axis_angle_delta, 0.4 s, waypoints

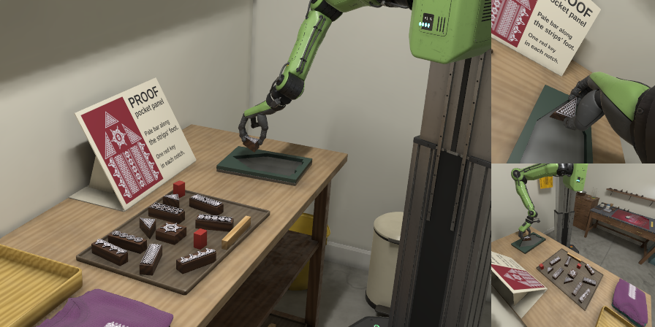R 185 -558 104, 2 -3 -100, 28 -96 3, 37, tips 15 22 125, 25 75 126, 6 72 125, -10 42 56. Base. Camera 1567 894 854, -63 -68 -39, -74 67 3

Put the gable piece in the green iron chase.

position: 0.6 0.7 -3.6; rotation: 0.94 -0.34 0.02 2.3; gripper: 2.2; thumb: 0.1 0.9 -0.1; index: -0.2 -0.6 -0.1; middle: 0.1 -0.3 -0.1; ring: 0.0 0.0 0.1
base: 0.0 0.0 0.0
